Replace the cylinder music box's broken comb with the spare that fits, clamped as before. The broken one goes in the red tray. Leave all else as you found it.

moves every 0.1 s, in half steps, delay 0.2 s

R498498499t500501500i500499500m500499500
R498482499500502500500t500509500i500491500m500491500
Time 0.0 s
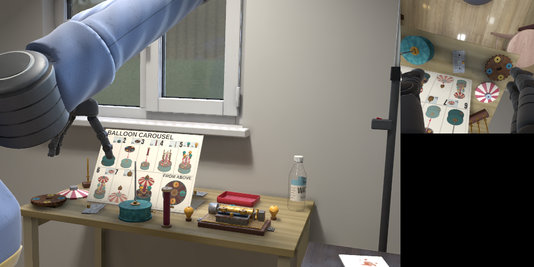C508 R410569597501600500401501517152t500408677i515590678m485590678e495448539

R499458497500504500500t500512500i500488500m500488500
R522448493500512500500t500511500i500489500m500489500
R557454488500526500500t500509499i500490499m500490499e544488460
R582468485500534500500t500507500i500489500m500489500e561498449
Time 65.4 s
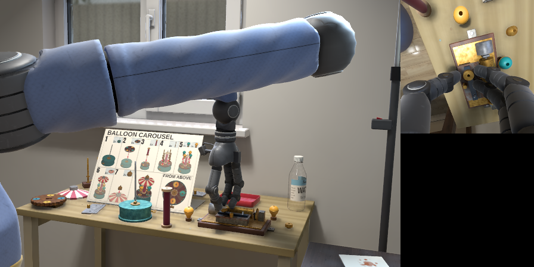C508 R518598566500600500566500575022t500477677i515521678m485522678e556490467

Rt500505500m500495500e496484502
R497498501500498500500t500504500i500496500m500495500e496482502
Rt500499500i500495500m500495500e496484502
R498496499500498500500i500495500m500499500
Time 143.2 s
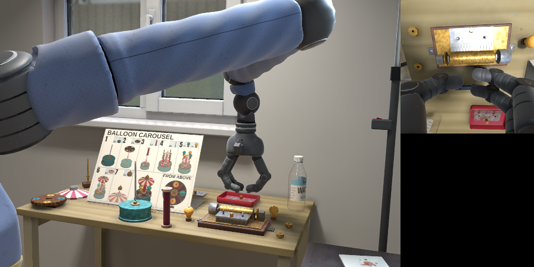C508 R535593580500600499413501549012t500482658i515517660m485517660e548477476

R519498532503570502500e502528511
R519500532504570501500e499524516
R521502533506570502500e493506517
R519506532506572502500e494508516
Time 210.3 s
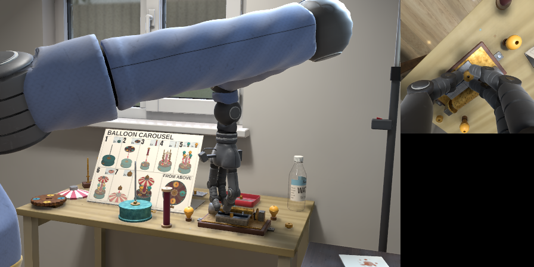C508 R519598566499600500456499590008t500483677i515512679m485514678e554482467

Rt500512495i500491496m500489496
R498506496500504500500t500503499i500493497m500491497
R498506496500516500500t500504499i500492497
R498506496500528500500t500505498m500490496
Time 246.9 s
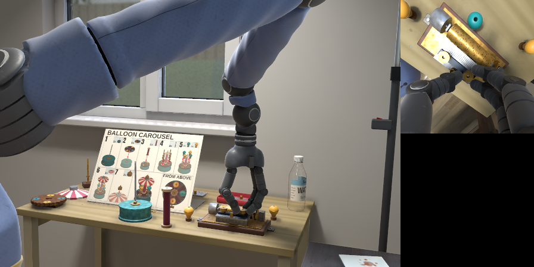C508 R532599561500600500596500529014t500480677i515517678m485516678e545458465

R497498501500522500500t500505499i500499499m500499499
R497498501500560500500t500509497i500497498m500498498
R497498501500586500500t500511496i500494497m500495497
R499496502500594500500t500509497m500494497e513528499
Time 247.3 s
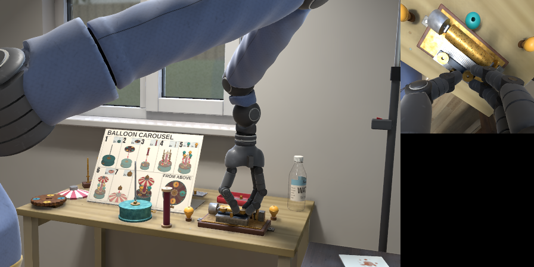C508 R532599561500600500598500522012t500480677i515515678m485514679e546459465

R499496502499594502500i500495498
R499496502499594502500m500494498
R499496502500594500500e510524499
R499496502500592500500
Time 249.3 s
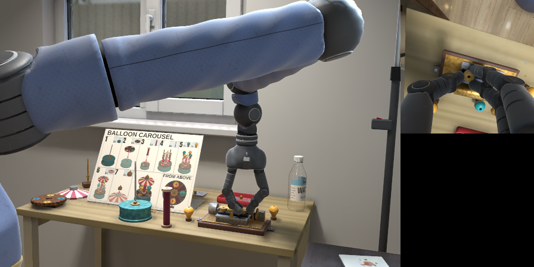C508 R533599561500600500401500513008t500483676i515514678m485514678e556482460

R497496498500592500500
R496496499500594500500
R496498499499594502500e503518502
R496496499499594502500
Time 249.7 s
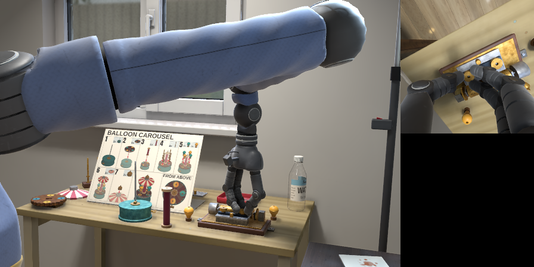C508 R533599561500600500435500576008t500483676i515514678m485514678e557486459

R496496499500594500500e504516498
R496498499500594500500
R497496501500592500500e504514498
R497498501500592500500
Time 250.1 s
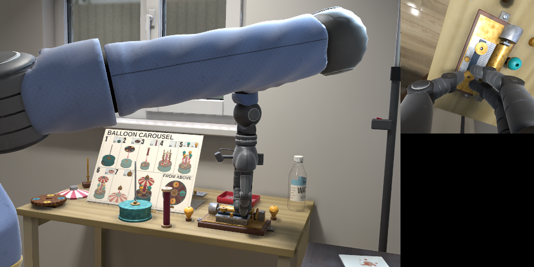C508 R532599561500600500510500599008t500483676i515514677m485514678e558489459

R497498501500594500500
R497498501500570500500e503512499
R497496501500532500500
hold
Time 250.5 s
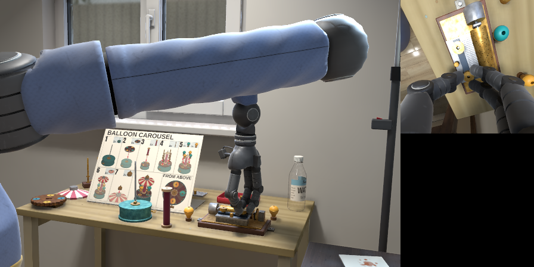C508 R532599561500600500573500569008t500483676i515514677m485513678e559492459

Rm500496499
Rt500505498i500497499m500497499
Rt500503499i500498499m500498499
R498496499t500499500i500501500m500500499e498490499
R498492499500498500500t500498500i500502500m500501500e497480498
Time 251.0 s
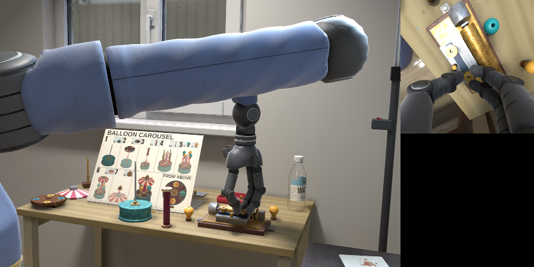C508 R532599561500600500582500558009t500483676i515514677m485514678e559492459

R498488499t500497500i500503500m500503500e497480498
R498488499500474500500t500496500i500504500m500504500e496484502
R498492499501436498500t500497500i500504500m500505500e497488501
R498496499501414498500i500504500m500504500e497490501
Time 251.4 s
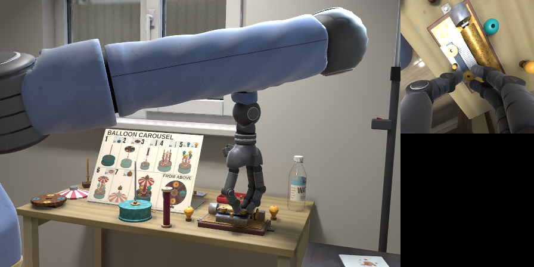C508 R532598561500600500581500558012t500480676i515516678m485515678e558488459

R499498497500410500500m500503500
R499496497500408500500e497488501
R501498498501406498500
R500496500501406498500
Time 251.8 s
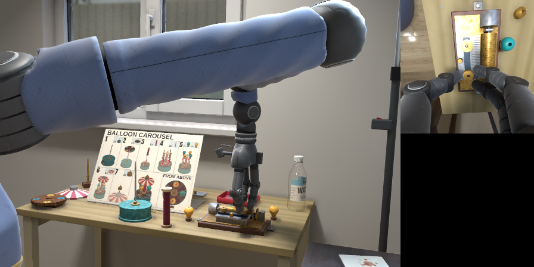C508 R532597561500600500536500593020t500478677i515520678m485520678e557485458

R500496500501406498500e494490508
R500496500501406498500
R500496500500406500500e494484506
R500496500500408500500
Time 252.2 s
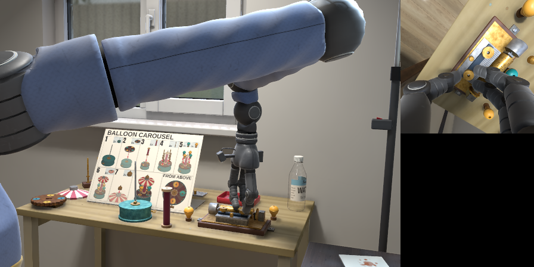C508 R533597561500600500465500594020t500478676i515521678m485521678e556482459

R499496502501410498500
R497498501501412498500e494490508
R499496502501412498500e496498509
R499494502501410498500
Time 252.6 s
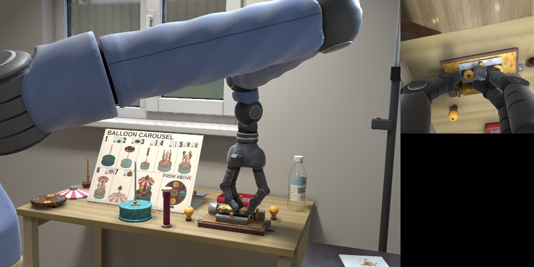C508 R533597561499600500416500555021t500478676i515521678m485521678e555478459

R497498501501408498500
R496496502501406498500e493484507
R496496502501406498500
R497496501501406498500
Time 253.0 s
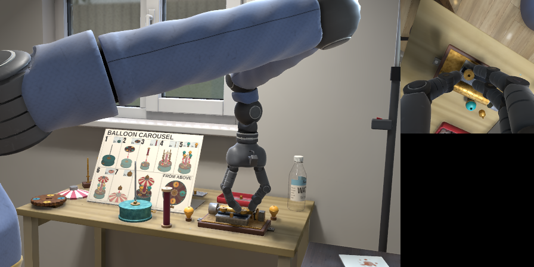C508 R533597561500600500402500480021t500478676i515521678m485521678e554477460

R498498499501406498500e492484509
R496498499498408499500
R494496501501406498500
R496496499501406498500e492484504
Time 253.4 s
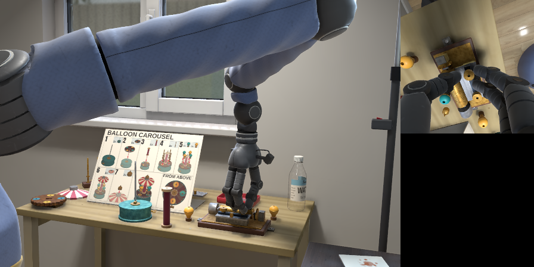C508 R533598562500600500440500420021t500478676i515521678m485521678e552472461

R497496498500406500500
R496496499500406500500
R496496499501404498500e489478505
R497496498501402498500
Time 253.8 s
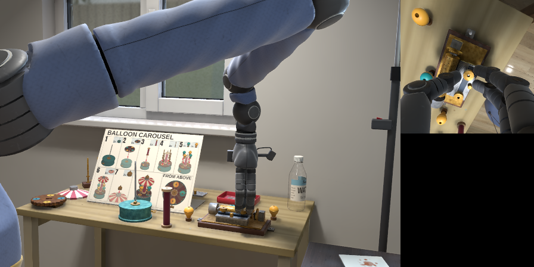C508 R532597562500600500508500400021t500478676i515521678m485521678e550467463

R497496498501402498500
R497496498500404500500e488480507
R497496498500402500500
R497496498501402498500e486478510
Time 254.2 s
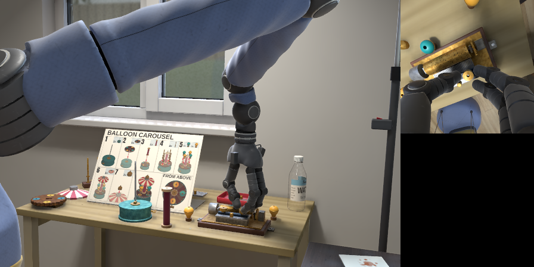C508 R532597562500600500574500432021t500478676i515521678m485521678e548462464

R498496496501404498500
R498496496500408500500t500501500
R499502497500436500500t500502499i500499500m500499500
R498508499500474500500t500501500i500500501m500500501e505514503
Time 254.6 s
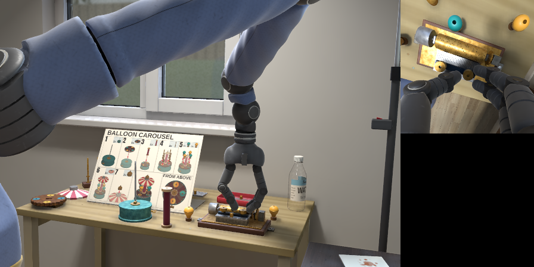C508 R532597561500600500600500501021t500478676i515521678m485521678e544456465

R498506499t500504500i500496500m500496500e514526497
R498502499500502500500i500496500m500496500e515526496
Rt500504501i500495500m500495500e515524496
R498496499500502500500t500499500i500496500m500495500e513524495
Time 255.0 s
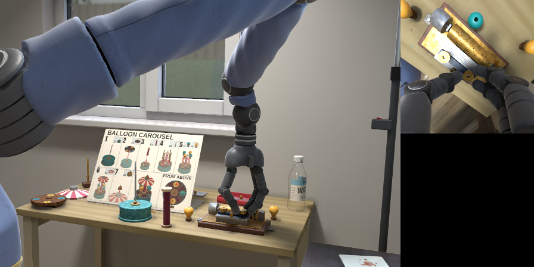C508 R532599561500600500595500530018t500480676i515520678m485520678e544457466

Ri500496500e509518497
Ri500499500m500495500
Rt500503499m500499499
Rt500508498i500497499m500497499
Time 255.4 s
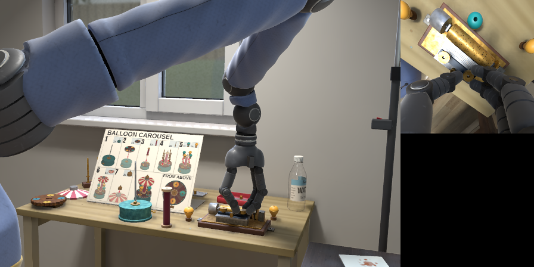C508 R532599561499600500596501529013t500480677i515515678m485515678e547461464

R496498499501502498500t500511497i500494498m500496498
R497498501501528498500t500509497m500495498e521540490
R499496502500562500500i500493497m500494497e538578482
R500498500499580502500t500509497m500492497
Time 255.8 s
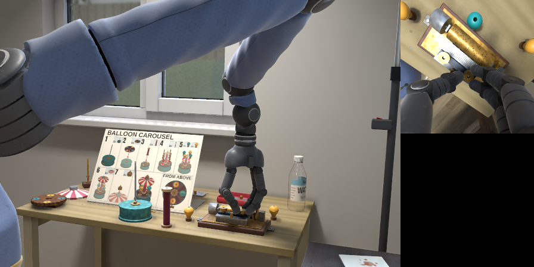C508 R532599561500600500597500525010t500482676i515515678m485514678e547461464

R499498502499586502500t500510496i500493497m500492497
R499498502500586500500t500511496m500492497
R499498502500586500500
R499498502498586499500t500511496i500494498
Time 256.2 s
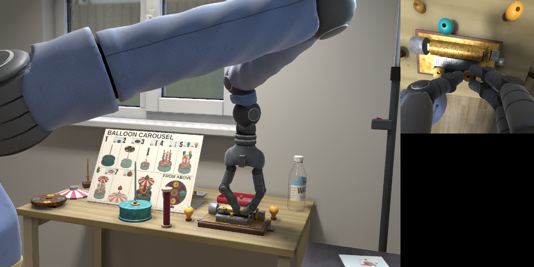C508 R532599561499600500596501474008t500483676i515513677m485513677e552472461

R500500500498588499500t500508497i500496499m500494498e505520503
R500500500500588500500t500503499i500499500m500498500
R500502500499586502500e507522500
R501502498499586502500e501508506
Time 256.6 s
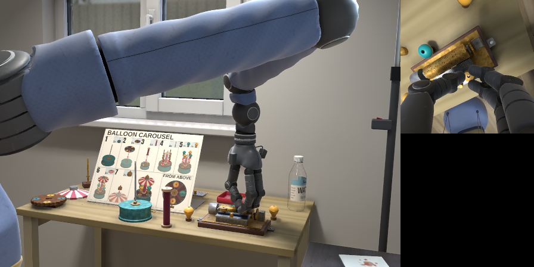C508 R532598562500600500553500415004t500485675i515511677m485512677e554477461

R500502500500586500500
R500502500500586500500e503514502
R501502498500586500500t500503499m500497499
R501502498498586499500
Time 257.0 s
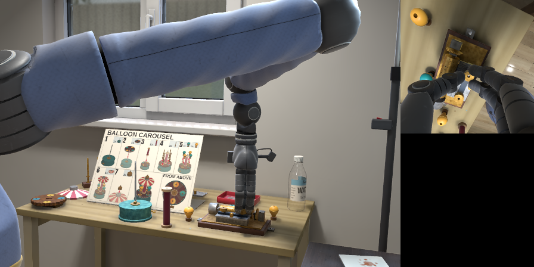C508 R532598562500600500498500400005t500485676i515511677m485513678e555479460

R499502497499588502500e503518502
R498502499500586500500
R499502497500586500500
R499502497499586502500e504516501
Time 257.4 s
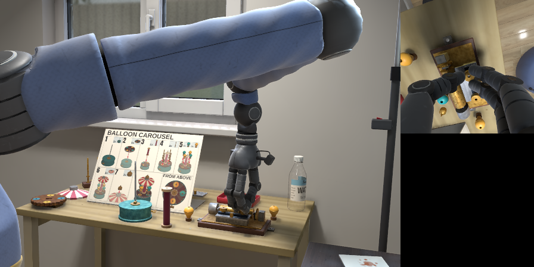C508 R533598562500600500431500428005t500485676i515512677m485513678e556482460

R499502497499586502500e497492505
R497502498500586500500e496488502
R497502498500588500500
R497502498500588500500
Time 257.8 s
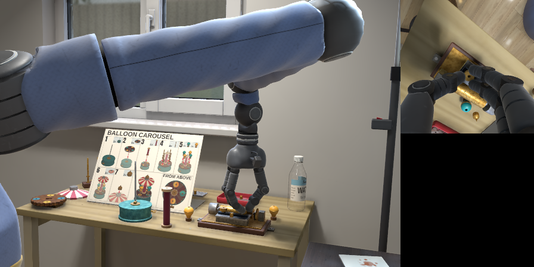C508 R533598561500600500401500485005t500485675i515512677m485513678e556482460

R497502498499586502500e503516502
R497502498499586502500e499504504
R497502498500586500500e499504504
R497502498500588500500e499498502
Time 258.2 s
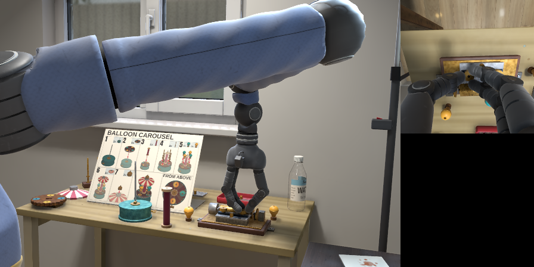C508 R533598561500600500409500542005t500485675i515512677m485513678e557484459

R497502498500586500500e495488504
R496502499500586500500
R496502499499588502500e504516501
R498502499499588502500
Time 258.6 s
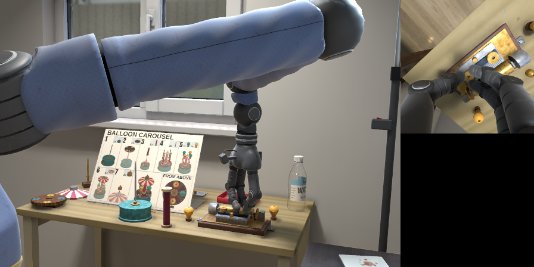C508 R533598561500600500454500589005t500485675i515511677m485513678e556482459

R497502501500586500500e502508501
R497502501500586500500e495488504
R497502501500586500500i500502501e497492505
R498502499500588500500
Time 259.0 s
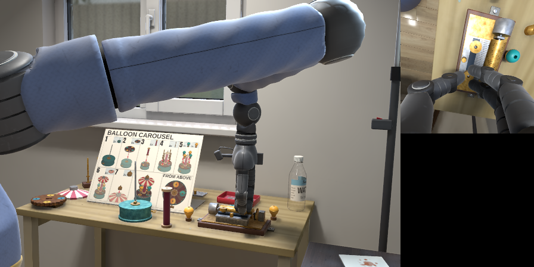C508 R532598561500600500526500597005t500484676i515510676m485514678e557484459

R498502499500588500500i500503501e506518499
R498502499500562500500
R499502497500526500500
R499504497
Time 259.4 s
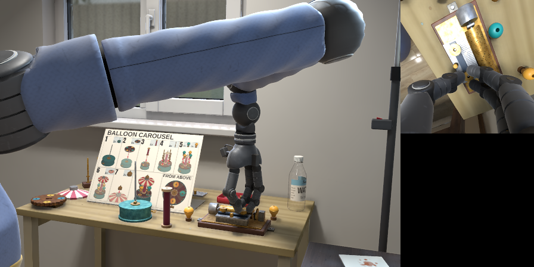C508 R532598561500600500575500567004t500485675i515508675m485514678e557483459

hold
R498496499
hold
hold
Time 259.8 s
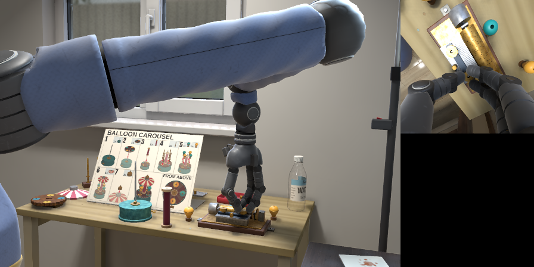C508 R532598561500600501582500558003t500485675i515508675m485514678e557484459

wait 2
R498502499t500501500m500497499
R498504496500498500500t500498501i500507502m500502500
R498498496t500493501i500512502m500506500
R499494497500492500500t500492501i500513502m500508500
R499494497501458498500t500493501i500514503m500507501
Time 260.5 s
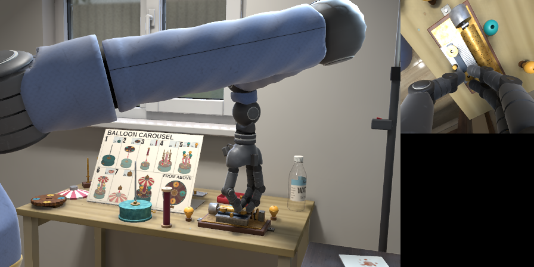C508 R531598561499600501581500558004t500485676i515509676m485514678e557484458

R498494499501424498500i500506501m500504500e495486504
R498494499499408497500t500499500i500502500
R498496499499406497500i500499500
R498498499500408500500i500499500e497492505
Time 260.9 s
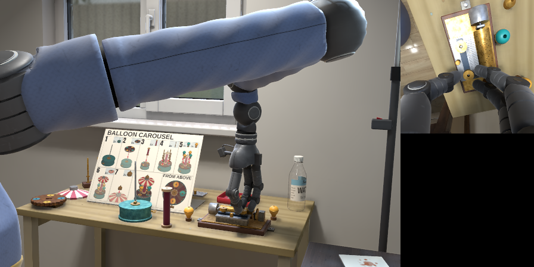C508 R532597561499600501553500585022t500477677i515522678m485521678e557482458

R501498498500408500500
R500496500501408498500e494484506
R500498500501408498500
R499496502500406500500e492482509
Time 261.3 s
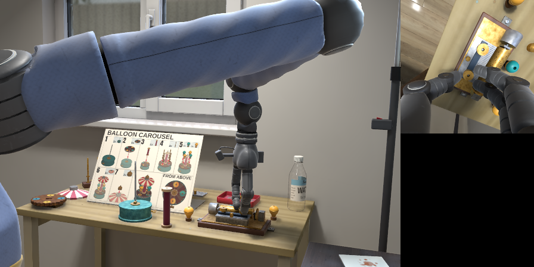C508 R532597561499600500493500600022t500477677i515521678m485522678e556479459

R500496500500406500500
R499496502501408498500
R499496502501406498500e492484509
R499496502501404498500
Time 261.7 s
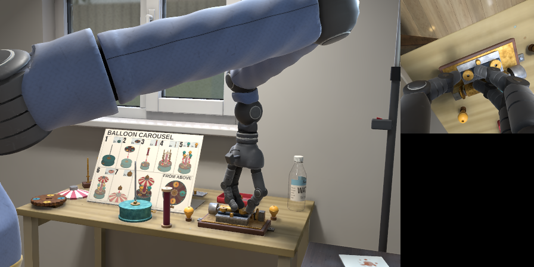C508 R533598561499600500423499564022t500477677i515521678m485522678e554475460

R499496502501404498500e489480512
R497498501501404498500
R497496501501404498500
R497498501501404498500e487480513
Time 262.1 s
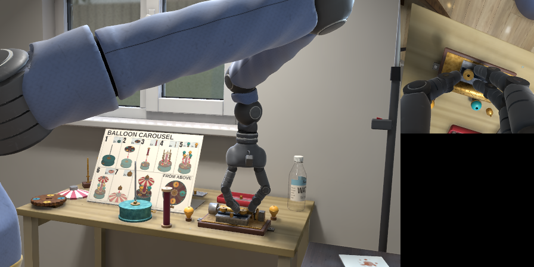C508 R533597562500600499400500496022t500477677i515521678m485522678e552470462

R497498501501410498500
R496500502500446500500t500504499i500498499m500498499e497500508
R498506499t500503500i500497500m500497500e508520503
R498506499t500505500i500495500m500496500e512530501
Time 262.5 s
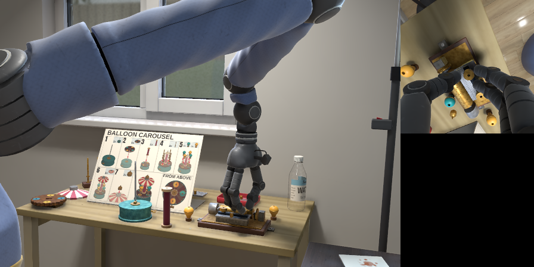C508 R533598562500600500425500434022t500477677i515521678m485522678e549465464

Rt500504501m500497501e511528498
R497496501501502498500t500504500i500496500m500496500e509522497
Rt500499500i500495500m500496500e508520498
Ri500501500m500495500
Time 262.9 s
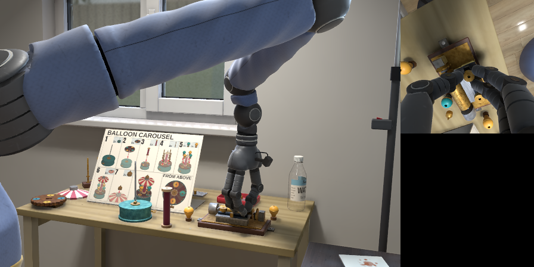C508 R533599562500600499427499432013t500482677i515517678m485518678e551469463

Ri500501500m500495500
Rt500505499i500498499m500499500
Rt500509497i500493498m500496498
R498498499500506500500t500507498i500494498m500498498
R499498497500536500500t500507498i500494498m500496498
